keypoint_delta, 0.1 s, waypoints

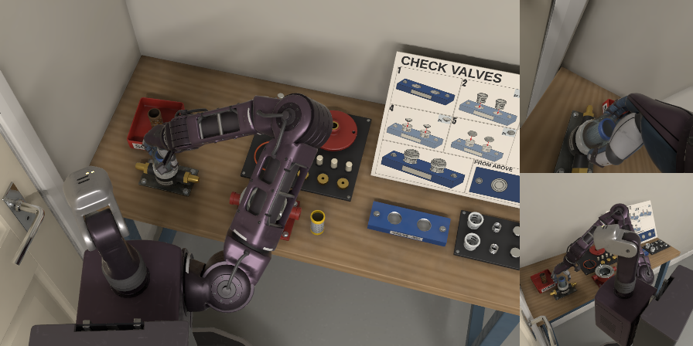R -274 1334 831, 1 100 0, -76 1 65, 54, tips 13 6 104, 18 72 105, 3 72 105, -11 73 102, -23 74 92. Base. Camera 1425, -4 86 51, 100 4 0

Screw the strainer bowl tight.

R501500502510500539485499461t500500500i500501500m500500500r500499500l500500500 B500500500
